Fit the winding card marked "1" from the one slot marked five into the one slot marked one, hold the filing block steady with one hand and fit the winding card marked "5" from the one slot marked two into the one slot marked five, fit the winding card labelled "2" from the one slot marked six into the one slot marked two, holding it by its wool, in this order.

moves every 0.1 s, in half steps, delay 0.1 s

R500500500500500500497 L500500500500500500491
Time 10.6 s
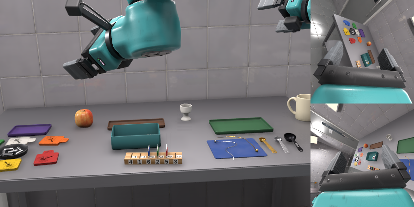C517 R581514508438512577564564542094 L463526426428526565543443570094

R496510499504498491500 L504506508497506500500
R488524499510498475496 L510514520494518505488
R474546498514494461500 L519530538489528505500
R460568498515490452497 L532546558485534504491
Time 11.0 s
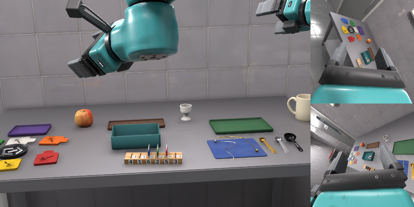C517 R579517508439516577571554545087 L465529429434527570550446568077

R448590497515484445500 L539560573482538504500
R447596494514478443497 L543564578480540503491
R450590494509474450500 L539562573480538503500
R460566493506474465500 L530546554484530501500
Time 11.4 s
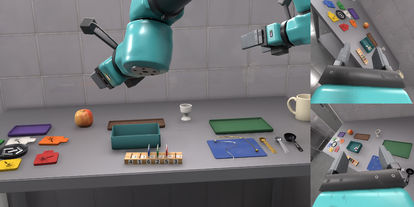C517 R568537507439533572578516560081 L474542445455536582570457557059

R469552495504476474500 L526534543487524501500
R471552496505476476496 L524534542486524502491
R462564495506468475500 L530544551482528502500
R449586492508458469497 L538560567475536504491
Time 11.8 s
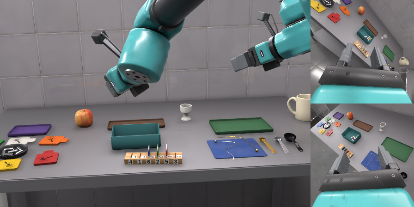C517 R562547506435542563569500572077 L479549454469543585580463548050

R443598491507452473500 L544568579471540506500
R441598489507450480500 L545570577468540507491
R453582490504460488500 L537556561474532506500
R469552495501476496500 L522536538482518504500
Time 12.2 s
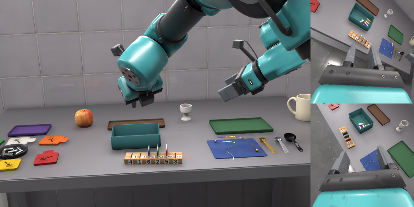C517 R548569504426554540536483592074 L489565471494563578593476527033

R478534496500484500500 L514524528488512503500
R480530498499486502500 L516524526490512503500
R481534496498488503500 L514524525489512505500
R481534496498488503500 L514524525488512503491
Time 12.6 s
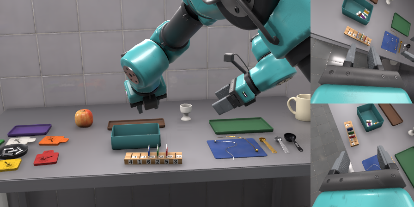C517 R543578503422555529524483596074 L493571477500570572596480520033

R468554497492484504500 L523540544481516506500
R451580492483480507500 L533560563475524511490
R447594494480480508500 L540572574469526515500
R450586494483482507500 L537574571469522515500
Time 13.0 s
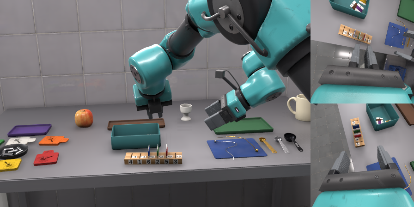C517 R535591502417554515512492599074 L498581488504580559599489507017

R464566496486490505500 L531574562472518514500
R478544499493496500500 L525574550475514514500
R490522500 L519560536483510510500
L512544518490504503500
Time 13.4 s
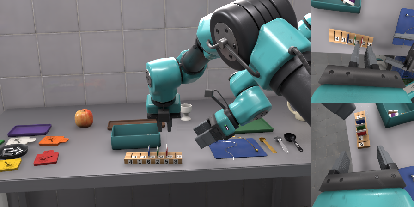C517 R528604501415553505505500600074 L504595500502590543600499497017

L504524505
L499512502
hold
hold
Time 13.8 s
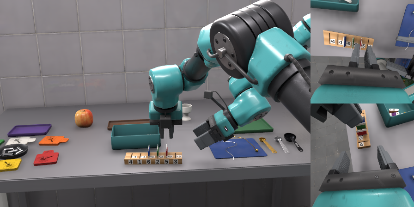C517 R527605501415553505505500600074 L506602502502592538600500495017

hold
hold
L500510500
L500520503
L499532504
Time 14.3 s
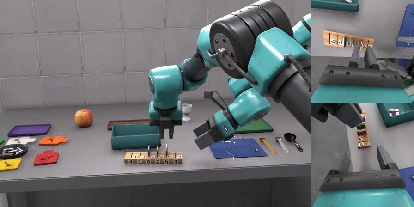C517 R527604501415553505505500600074 L506603502502592539600500495017

L498540506
L499544504
L500544503
L500536500
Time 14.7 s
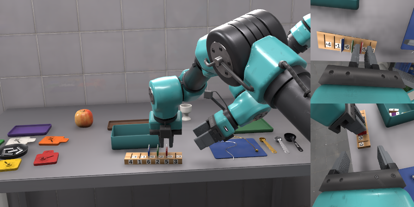C517 R527604501416553505505500600074 L505611503502592539600500495017

L500526500
hold
hold
L498500499
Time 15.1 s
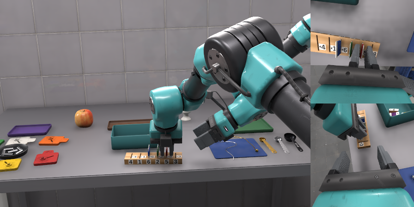C517 R527604501416553505505500600074 L505617503502592539600500495017

L500502500500500500489
L500500500
hold
hold
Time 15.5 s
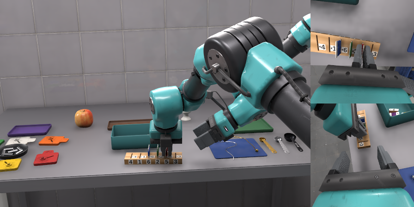C517 R527604501415553505505500600074 L505617503502592539600500495005

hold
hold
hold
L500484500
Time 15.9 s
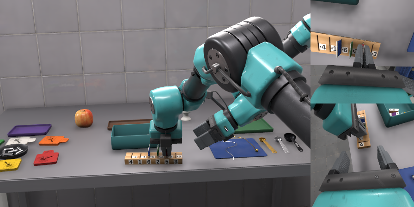C517 R527604501415553505505500600074 L505617503502592539600500495004

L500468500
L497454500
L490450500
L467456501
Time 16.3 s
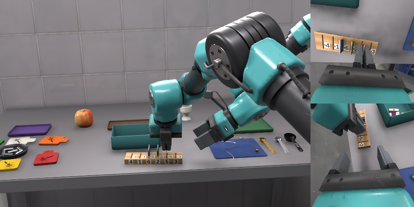C517 R527604501415553505505500600074 L505612503502592539600500495005

L442474502
L422492503
L416502503
L439524503
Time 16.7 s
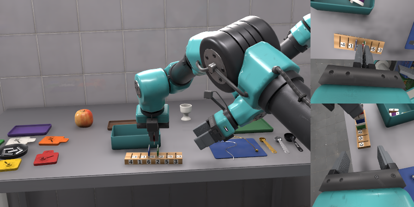C517 R527604501415553505505500600074 L494604504502592539600500495004

L464540501500498500500
L484544501
L494536501
L500524500
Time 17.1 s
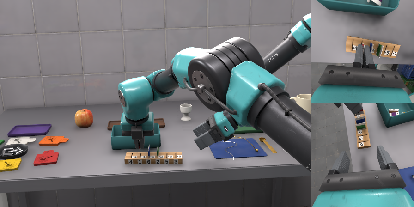C517 R527604501416553505505500600074 L484611504502592538600500496004

L500512500
hold
hold
hold
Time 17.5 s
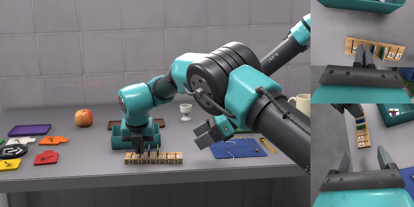C517 R527604501415553505505500600074 L484615504502592539600500496004

hold
hold
hold
L502500501
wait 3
L500504500
L500506500
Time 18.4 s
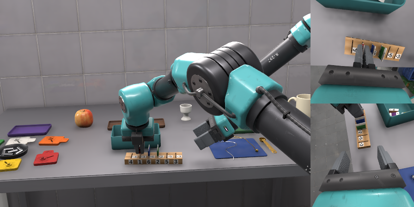C517 R527604501415553505505500600074 L484615504502592539600500496004

L500510500
L500510500
L500508500
hold
